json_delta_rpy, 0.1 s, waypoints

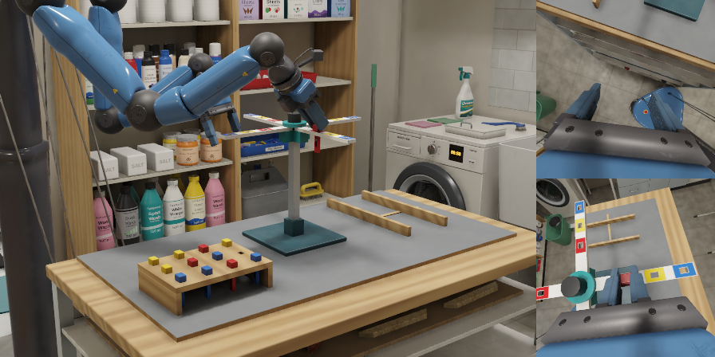R 719 -187 319, 46 44 -77, 69 -72 0, 19. L 422 196 197, 36 -16 -92, -60 -80 -9, 84. Base. Camera 843 -1802 612, -14 96 -26, 99 15 0

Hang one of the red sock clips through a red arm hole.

{"right": {"position": {"x": -0.1, "y": 0.5, "z": 0.3}, "rotation": {"roll": -0.1, "pitch": 0.0, "yaw": 0.0}, "grip": 0.45}, "left": {"position": {"x": -0.1, "y": 0.1, "z": 0.0}, "rotation": {"roll": -0.5, "pitch": 0.0, "yaw": -0.2}}, "base": {"forward": 0.0, "left": 0.3, "turn_left": 0.0}}
